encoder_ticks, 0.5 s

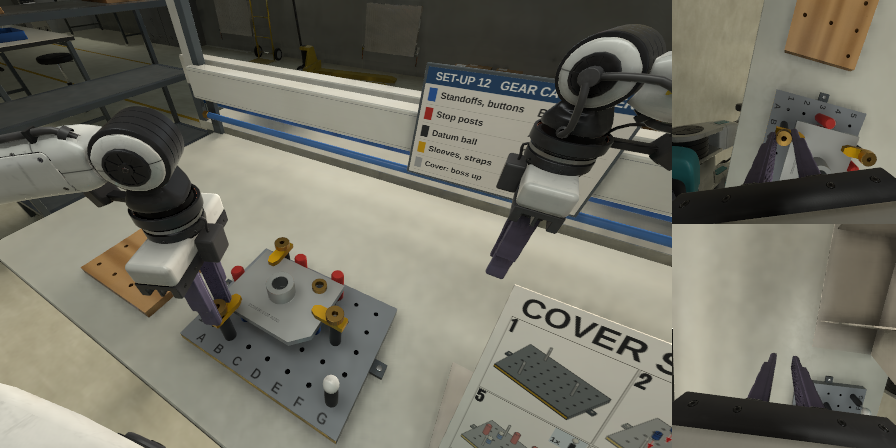R joints 107 22 -100 83 -74 89 -21, 502 -89 168, 0 0 -100, -99 16 0, 27. L joints 82 76 -76 136 93 -96 166, 309 287 111, 0 0 -100, 96 27 0, 27. Torso joints 373. Base. Camera 148 31 499, 69 27 -67, 37 -93 0
3261,2296,913,2994,1201,3057,1810,27,2979,2909,1185,3599,3108,957,3937,27,373,0,0,2048

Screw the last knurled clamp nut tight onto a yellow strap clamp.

3261,2296,913,2994,1201,3056,1810,27,2998,2910,1162,3600,3107,963,3664,0,374,0,0,2048
